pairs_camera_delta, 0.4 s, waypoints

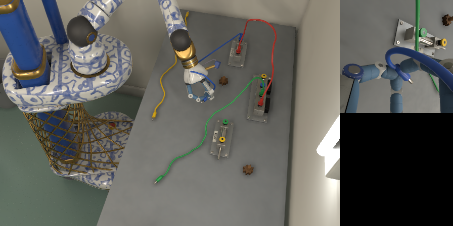R 137 -51 1373, 40 83 39, -47 55 -69, 4, tips 0 -6 132, 19 4 131, -4 2 132. Base. Camera 1174, 0 -58 -82

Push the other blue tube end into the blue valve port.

position x=-24 y=+14 z=-5 rotation rx=-3.2 ry=-14.8 rz=-0.2 grip=+22 thumb thumb_x=+0 thumb_y=+23 thumb_z=-24 index index_x=-33 index_y=-12 index_z=-32 middle middle_x=+29 middle_y=-16 middle_z=-40 | base forward=+1 left=+1 turn_left=+0.2
